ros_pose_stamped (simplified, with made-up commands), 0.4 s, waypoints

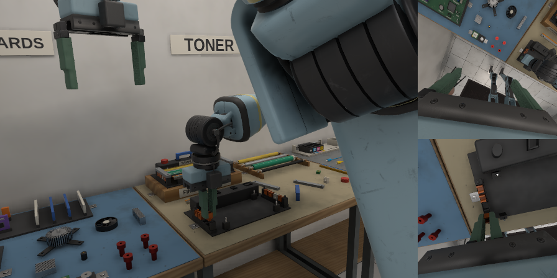R 447 43 52, 0 0 -100, -28 -96 0, 11. L 426 284 387, 0 0 -100, 0 -100 0, 110. Base. Camera -39 533 384, 68 -70 -21, -73 -69 -5
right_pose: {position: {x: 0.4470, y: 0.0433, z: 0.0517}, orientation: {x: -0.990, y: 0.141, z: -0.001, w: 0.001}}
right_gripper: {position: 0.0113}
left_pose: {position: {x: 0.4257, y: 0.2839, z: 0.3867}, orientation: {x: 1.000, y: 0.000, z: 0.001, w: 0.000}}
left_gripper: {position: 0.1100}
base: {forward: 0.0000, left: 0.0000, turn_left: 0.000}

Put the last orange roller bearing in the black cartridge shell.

right_pose: {position: {x: 0.4475, y: 0.0442, z: 0.0337}, orientation: {x: -0.990, y: 0.141, z: -0.001, w: 0.001}}
right_gripper: {position: 0.0003}
left_pose: {position: {x: 0.4254, y: 0.2844, z: 0.3865}, orientation: {x: 1.000, y: 0.001, z: 0.000, w: 0.000}}
base: {forward: 0.0001, left: -0.0002, turn_left: 0.000}
